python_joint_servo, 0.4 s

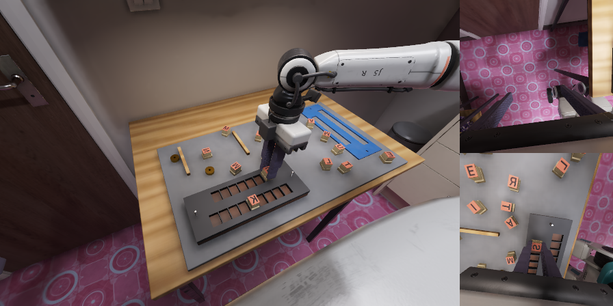R joints 106 63 -108 120 -80 82 145, 374 -257 64, -6 8 -100, -100 0 6, 23. L joints 66 71 -45 123 96 -113 51, 350 331 140, 0 0 -100, 0 -100 0, 128. Torso joints 290. Base. Head -25 47. Camera 141 -33 458, 62 -29 -73, -42 -91 0
right.servo_j([1.855, 1.108, -1.881, 2.088, -1.395, 1.429, 2.522])
right.gripper.move(0.023)
left.servo_j([1.159, 1.245, -0.792, 2.152, 1.680, -1.964, 0.883])
left.gripper.move(0.128)
torso.move(0.290)
base.move(0.000, 0.000, 0.000)
head.move(-0.438, 0.820)

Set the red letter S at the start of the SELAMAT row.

right.servo_j([1.856, 1.073, -1.901, 2.158, -1.501, 1.431, 2.640])
right.gripper.move(0.000)
left.servo_j([1.160, 1.244, -0.792, 2.151, 1.680, -1.965, 0.884])
head.move(-0.436, 0.820)
